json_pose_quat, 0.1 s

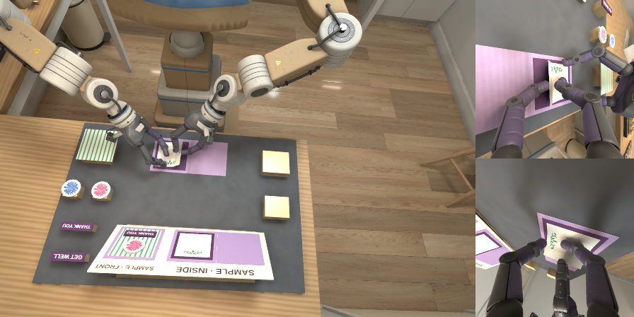R 488 -7 30, 29 53 -80, -94 0 -34, 22, tips 0 -21 146, 0 17 145. L 466 35 43, 38 -57 -73, 1 -79 62, 6, tips 0 7 145, 0 -15 146. Base. Camera 779 151 718, -40 7 -91, -4 99 10
{"right": {"position": [0.488, -0.007, 0.030], "rotation": [0.310, -0.703, 0.636, 0.074], "gripper": 0.022, "thumb": [0.000, -0.021, 0.146], "index": [0.000, 0.017, 0.145]}, "left": {"position": [0.466, 0.035, 0.043], "rotation": [0.320, 0.928, 0.065, 0.181], "gripper": 0.006, "thumb": [0.000, 0.007, 0.145], "index": [0.000, -0.015, 0.146]}, "base": [0.000, 0.000, 0.000]}

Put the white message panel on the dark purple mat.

{"right": {"position": [0.488, -0.007, 0.025], "rotation": [0.309, -0.703, 0.637, 0.072], "gripper": 0.035, "index": [0.000, 0.031, 0.150]}, "left": {"gripper": 0.021, "thumb": [0.000, 0.016, 0.146], "index": [0.000, -0.022, 0.147]}}
